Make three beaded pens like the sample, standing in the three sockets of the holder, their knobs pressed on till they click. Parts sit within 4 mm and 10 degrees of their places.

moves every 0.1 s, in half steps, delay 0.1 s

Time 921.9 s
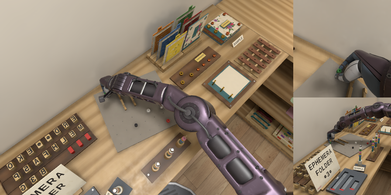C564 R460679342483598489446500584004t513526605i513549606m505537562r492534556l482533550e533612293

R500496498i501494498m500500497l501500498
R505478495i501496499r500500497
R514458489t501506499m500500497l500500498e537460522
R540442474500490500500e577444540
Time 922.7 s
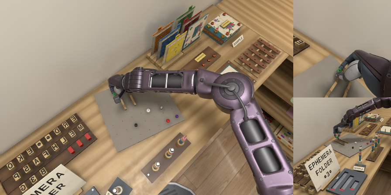C564 R476664332485598486430500572003t513528605i514549606m505537558r492534551l482533546e559597302

R585456443498454500500
R585458445498452500500
R585462443498450498500
R583462444498450498500
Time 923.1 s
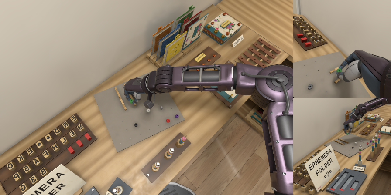C564 R494656321490598482411500546003t513528605i514549606m505537558r492534551l482533546e581594302

R583462444498448500500
R583464444498448500500
R583466442500450498500e579502475
R584466437500452498500e574498472
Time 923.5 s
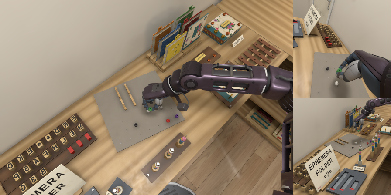C564 R511649310497598480401500513003t513528605i514549606m505537558r492534551l482533546e598596298

R585466435498454500500e573500468
R587468433498458500500
R583472431498464498500
R564482439498474498500
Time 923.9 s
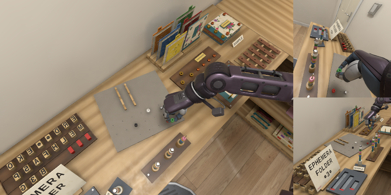C564 R528643297502598480401500485003t513528605i514549606m505537558r492534551l482533546e612596291

R542492451498484498500
R521500470
hold
hold
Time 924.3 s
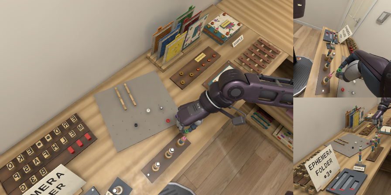C564 R534642291504598480402500479003t513528605i514549606m505537558r492534551l482533546e617597288

hold
R500502490t502504499e507494497
R503504481
R503504483
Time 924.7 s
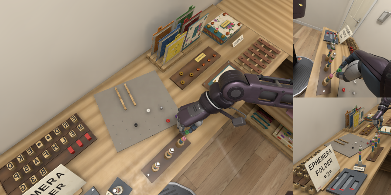C564 R534642289504598480402500478003t514528605i514549606m505537558r492534551l482533546e618596287

R500508492
R500510498
R498514500
R498516500
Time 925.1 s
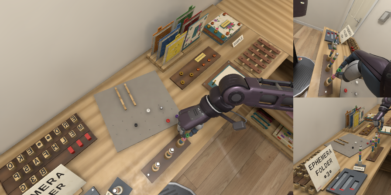C564 R535644288505598479402500478003t514527605i514549606m505537558r492534551l482533546e618597287

R498520498
R500524498
R500526498
R500522500
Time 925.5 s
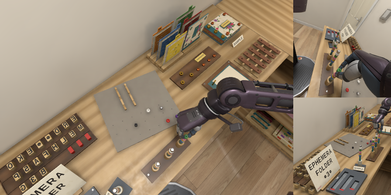C564 R535649288505598479402500478003t514527605i514549606m505537558r492534551l482533546e618599288

R498516498
R498508498
hold
hold
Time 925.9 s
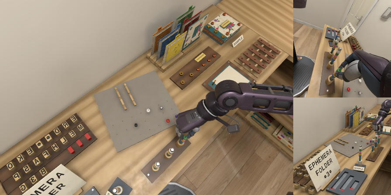C564 R535651289504598479402500478003t514527605i514549606m505537558r492534551l482533546e618600288

hold
Rt500502499i500497499
Rt500501500i500499500
Rt500498500i500502500
Rt500496500i500505500
Rt500490500i500511500m500500501r500500501l500500501
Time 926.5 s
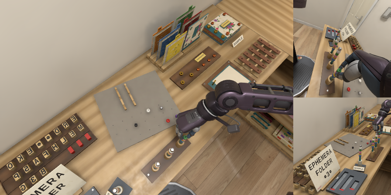C564 R535651289504598480402500478005t514526605i514550606m505537558r492534551l482533546e618600288

Rt499493500i499510500m500500502r500500502
Ri499506500m500499503r500499503l500500502
Rm500500503l500500502
hold
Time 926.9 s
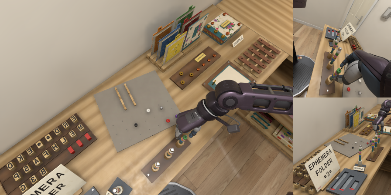C564 R535651289504598480402500478017t513519605i513560606m506536561r492534554l482533548e618600288

Rr500500502l500500501
R500498498t500501500m500500501l500500501
Rl500500501
R495494507l500500501
R488492525
R476498547500502500500
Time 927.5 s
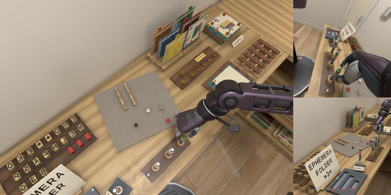C564 R534650290504598480402500478017t513519605i513560606m506536562r492534556l482533550e617599288

R457512565500504500500e451500532
R441530574500508500500e436506539
R429542577502512500500e422514541
R427552575502514500500
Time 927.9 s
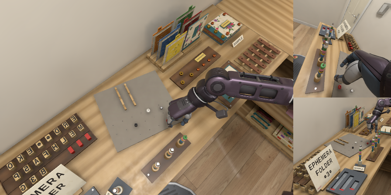C564 R525654303504598479402500482017t513519605i513560606m506536562r492534556l482533550e604601296

R428556571502514500500
R431562566502514500500
R436566559502512500500
R450564546502510502500
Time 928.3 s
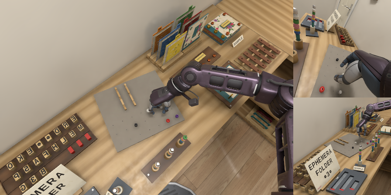C564 R511665317502598478400500491017t513519605i513560606m506536562r492534556l482533550e588609301

R469556528e456532504
R484538513502504502500
R494518503502502500500
R498504498
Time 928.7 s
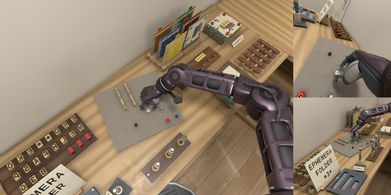C564 R505675323501598479400500495017t513519605i513560606m506536562r492534556l482533550e581613302

hold
hold
R500514498
R499526496
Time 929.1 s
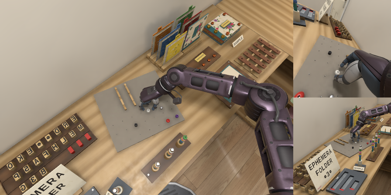C564 R505676323501598479400500495017t513519605i513560606m506536562r492534556l482533550e581614302

R499524496
hold
hold
hold
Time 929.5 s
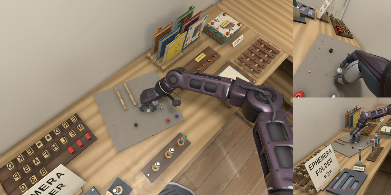C564 R505679323501598479400500495017t513519605i513560606m506536562r492534556l482533550e581616302

Rt499511500i500488500
Rt500506499i501494499m500500499r499500499
Rt500508498i501493498m500500498r500500498l500500498
Rt500508498i501494498m500500497r500500497
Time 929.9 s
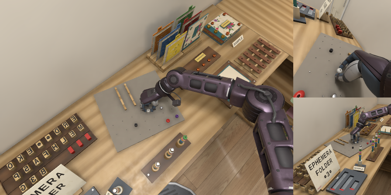C564 R505680323501598479400500495006t513526604i513552605m506536561r492534555l482533549e581616302

hold
Rm500500498r500500498l501500498
R501486496m500500498r500501498
R503464493
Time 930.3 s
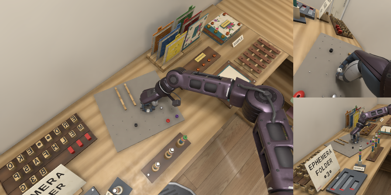C564 R506679323501598479400500495004t513527604i513551605m506536558r492534552l482533547e581616302

R513438481500494500500t501504499
R529418462500484500500
R547408446500474500500e558446493
R555410437500466500500e559450489
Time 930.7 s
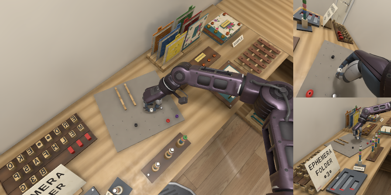C564 R511664317503598480401500486004t513527604i513551605m506536558r492534551l482533546e590607301

R556418432500460500500
R558422430500458500500
R559426426498460500500
R562432421498462498500e551470478
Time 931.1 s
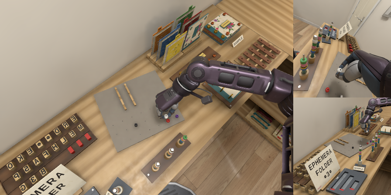C564 R523649303508598482408500460004t513527604i513551605m506536558r492534551l482533546e601600298

R557450426498470498500e548474477
R547472436498480498500
R530490456498490498500
R512496479
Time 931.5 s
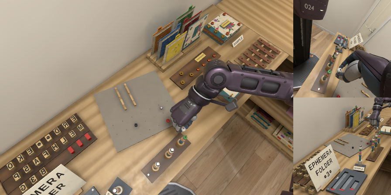C564 R533642291511598483416500446004t513527604i513551605m506536558r492534551l482533546e609597293

hold
hold
R504502491
R509504484
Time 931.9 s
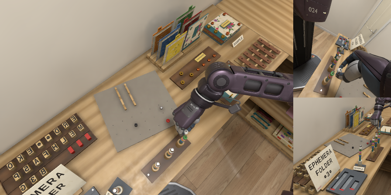C564 R534642290511598482416500446004t513527604i513551605m506536558r492534551l482533546e610597293

R508506486
R503508493
R498510498
R498512498
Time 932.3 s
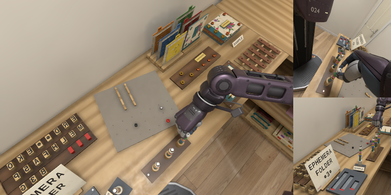C564 R535643288511598482416500446004t513527604i513551605m506536558r492534551l482533546e611598292

R498516498
R500518498
R500518498
R498516498
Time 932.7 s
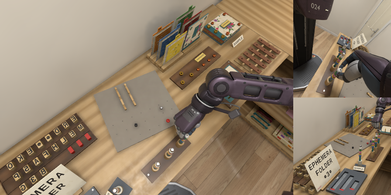C564 R535647288511598482416500446004t513527604i513551605m506536558r492534551l482533546e611599292

hold
R498502498
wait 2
Rt500502500i500498500
Rt499500500i500499500
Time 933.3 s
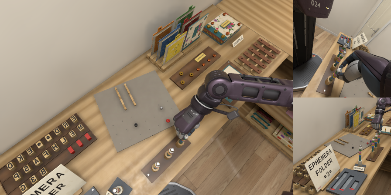C564 R535648288511598482416500446005t513527604i513551605m506536558r492534551l482533546e611600292

Rt500498500i500502500
Rt500496500i500504500
Rt501494500i500506500m500500501r500500501l500500501
Rt500495500m500500502r500500502
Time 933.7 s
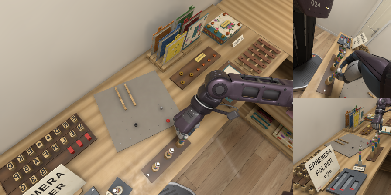C564 R535648288511598482416500446010t513523605i513555605m506536558r492534551l482533547e611600292

Rl500500502
Rt500499500m500500502r500500502
Rm500500503
R500498498r500500502l500500502
R493494507
R484490521
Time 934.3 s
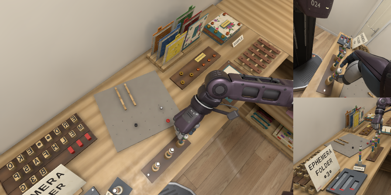C564 R535648288511598482416500446015t513520605i513558605m506536562r492534555l482533549e611600293

R472500546502504500500
R466518568500510500500e463506519
R463538582500516500500e457510520
R465550584502522500500
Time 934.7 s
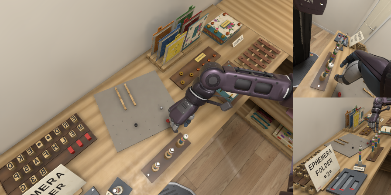C564 R529649299510598481413500450015t513520605i513558605m506536562r492534555l482533550e603601297

R467558584502526500500
R469564581502528500500
R470570577502528500500
R473574570502526500500
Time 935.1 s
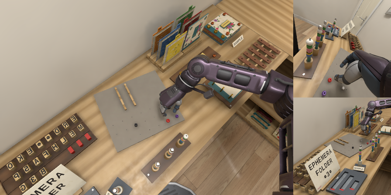C564 R523661316507598480406500466015t513520605i513558605m506536562r492534555l482533550e593608300

R480570555502520500500e458536506
R488560535502512502500e468528504
R495540515502506502500e484520501
R498518502
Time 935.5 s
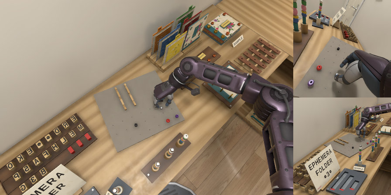C564 R519675326504598479403500477015t513520605i513558605m506536562r492534555l482533550e586614301

R498504498502502500500
hold
hold
R500512498
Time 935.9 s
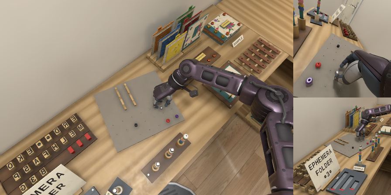C564 R519676326504598480402500478015t513520605i513558605m506536562r492534555l482533550e586614301

R500524498
R499522496
R499508496
hold
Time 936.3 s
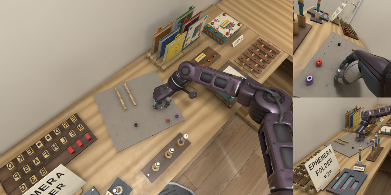C564 R519679326504598480402500478015t513520605i513558605m506536562r492534555l482533550e586617301

hold
hold
Rt500506500i500490500
hold
Ri500494500
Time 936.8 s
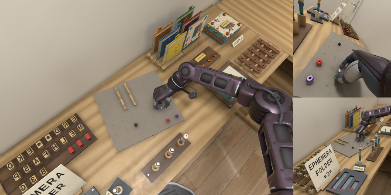C564 R519679326504598480402500478009t513523605i513551606m506536562r492534555l482533550e586616301

Rt500506500i500497500
Rt500506500
Rt500503499i500498499
Rt500506498i501493498m500500499r500500499l500500499
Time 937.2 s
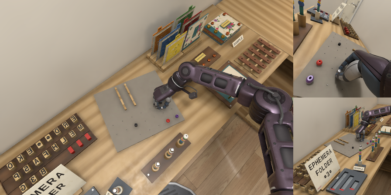C564 R519679326504598480402500478004t513526605i513549606m506536562r492534555l482533550e586616301

Rt500505498i501494498m500500498r500500498l500500498
R499488496t500506498m500500497
R501468494i501495499r499500498l500500498
R505442483500496500500m500500498r499500498l500500498
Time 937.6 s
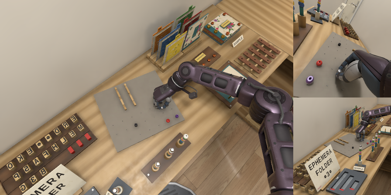C564 R519677326504598480402500478004t513527604i513548606m506536559r492534553l482533548e587615301

R511422461500490500500m500500498
R519410441500482500500e548444493
R523410430500478500500
R526412422498474498500
